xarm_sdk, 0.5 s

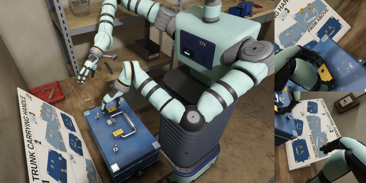R 543 -263 187, 42 -2 -91, 75 57 33, 81, tips 13 -10 103, 18 86 105, 3 89 105. L 519 -75 123, 0 0 -100, -100 8 0, 37, tips 13 -12 105, 21 -61 106, 5 -62 106. Base. Camera 729 442 690, -42 -63 -65, -82 57 -2
right.set_servo_cartesian([542.8, -262.7, 187.2, 159.9, 14.6, 121.6])
right.set_gripper_position(850)
right.move_thumb(13.1, -10.3, 103.3)
right.move_index(17.7, 86.4, 105.1)
right.move_middle(3.2, 89.5, 105.5)
left.set_servo_cartesian([519.0, -74.8, 122.6, -180.0, 0.0, -94.4])
left.set_gripper_position(386)
left.move_thumb(12.9, -12.4, 104.9)
left.move_index(20.5, -61.4, 105.9)
left.move_middle(4.9, -61.9, 105.7)
base.move(0.0, 0.0, 0.0)

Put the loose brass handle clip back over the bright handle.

right.move_thumb(13.2, -10.6, 103.5)
right.move_index(17.7, 88.4, 104.9)
right.move_middle(3.2, 89.5, 105.4)
left.set_servo_cartesian([522.3, -69.6, 138.5, -180.1, 0.0, -94.4])
left.set_gripper_position(211)
left.move_thumb(13.9, -23.3, 102.8)
left.move_index(20.0, -58.0, 104.3)
left.move_middle(4.9, -58.7, 104.2)
base.move(0.0, 0.1, 0.0)
